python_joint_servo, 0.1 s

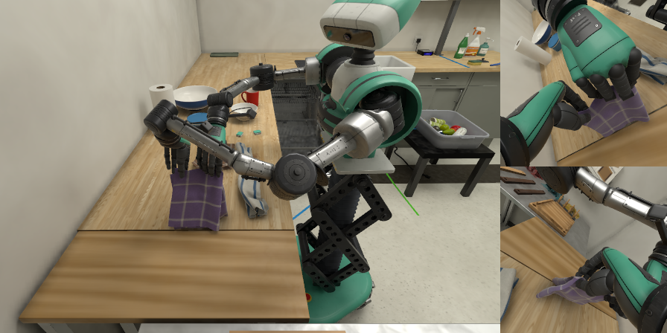R joints 84 8 -83 79 96 -44 -27, 455 216 1093, 12 25 -96, -1 97 25, 1, tips 15 36 125, 23 52 126, 4 52 127, -12 48 122, -28 49 109. L joints 67 35 -40 71 82 -99 -64, 552 220 1095, 6 16 -99, -1 99 16, 0, tips 14 -37 125, 18 -53 126, 4 -51 125, -12 -47 122, -28 -49 109. Torso joints 354. Base. Camera 337 856 1557, 2 -82 -57, -100 -2 -1
right.servo_j([1.462, 0.142, -1.457, 1.387, 1.669, -0.759, -0.477])
right.gripper.move(0.001)
right.move_thumb(0.015, 0.036, 0.125)
right.move_index(0.023, 0.052, 0.126)
right.move_middle(0.004, 0.052, 0.127)
right.move_ring(-0.012, 0.048, 0.122)
right.move_little(-0.028, 0.049, 0.109)
left.servo_j([1.165, 0.613, -0.703, 1.237, 1.435, -1.722, -1.122])
left.gripper.move(0.000)
left.move_thumb(0.014, -0.037, 0.125)
left.move_index(0.018, -0.053, 0.126)
left.move_middle(0.004, -0.051, 0.125)
left.move_ring(-0.012, -0.047, 0.122)
left.move_little(-0.028, -0.049, 0.109)
torso.move(0.354)
base.move(0.000, 0.000, 0.000)

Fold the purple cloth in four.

right.servo_j([1.444, 0.222, -1.447, 1.462, 1.677, -0.738, -0.496])
right.gripper.move(0.000)
right.move_thumb(0.018, 0.063, 0.114)
right.move_index(0.020, 0.038, 0.120)
right.move_middle(0.005, 0.043, 0.122)
right.move_ring(-0.012, 0.047, 0.122)
right.move_little(-0.028, 0.050, 0.109)
left.servo_j([1.187, 0.594, -0.752, 1.260, 1.432, -1.697, -1.076])
left.move_thumb(0.018, -0.062, 0.114)
left.move_index(0.019, -0.038, 0.120)
left.move_middle(0.005, -0.045, 0.122)
left.move_little(-0.028, -0.050, 0.109)
torso.move(0.352)
